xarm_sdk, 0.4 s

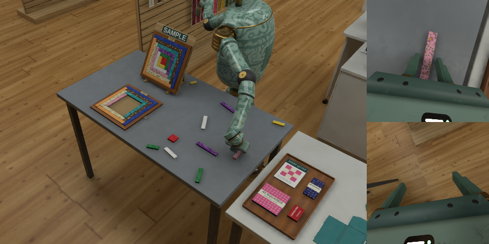R 492 -516 154, 33 -19 -93, -43 -90 3, 110. L -206 609 24, -8 -50 -86, -99 16 0, 38. Base. Camera -474 1837 1313, 32 -67 -67, -90 -44 0
right.set_servo_cartesian([491.8, -516.0, 154.4, 178.0, -22.1, -24.5])
right.set_gripper_position(850)
left.set_servo_cartesian([-206.3, 609.5, 23.6, -179.9, -30.2, -99.4])
left.set_gripper_position(296)
base.move(0.0, 0.0, 0.0)

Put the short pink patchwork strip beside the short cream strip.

right.set_servo_cartesian([491.9, -515.9, 154.4, 178.0, -22.1, -24.5])
left.set_servo_cartesian([-206.4, 609.4, 23.2, -179.9, -30.2, -99.4])
left.set_gripper_position(87)
